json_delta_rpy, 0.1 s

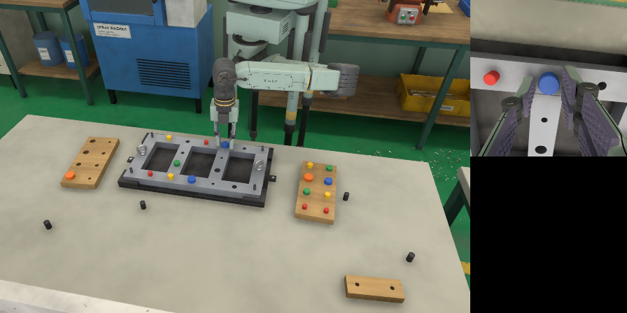R 520 56 61, 0 0 -100, -39 92 0, 31. Base. Camera 1337 519 806, -67 -35 -66, -47 88 1

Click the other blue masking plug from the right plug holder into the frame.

{"arm": {"position": {"x": 0.3, "y": 0.1, "z": 1.2}, "grip": 0.27}}
